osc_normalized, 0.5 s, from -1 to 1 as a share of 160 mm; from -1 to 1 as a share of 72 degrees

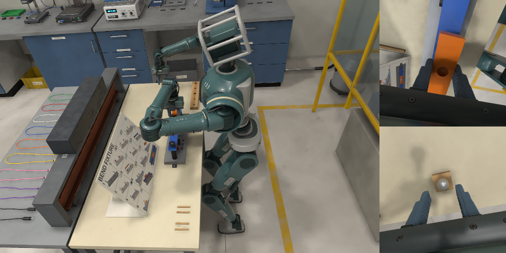R 450 -444 66, -1 0 -100, 100 1 -1, 45. L 302 36 160, 0 2 -100, -100 -1 0, 34. Base. Camera 61 1131 1099, 11 -73 -67, -99 -7 -9

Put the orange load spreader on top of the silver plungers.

[-0.005, 0.004, -0.122, 0.005, -0.005, 0.000, 0.19, 0.000, 0.002, -0.008, 0.000, -0.003, 0.004, 0.13, 0.000, 0.000, 0.000]
